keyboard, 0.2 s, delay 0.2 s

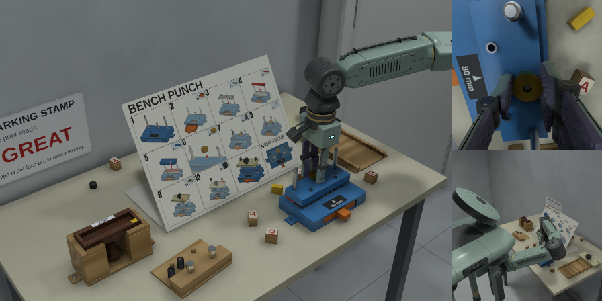R 204 777 1078, 0 100 0, -51 0 86, 27. Base. Camera 1657, 0 55 83, 100 1 0

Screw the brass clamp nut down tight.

> z13
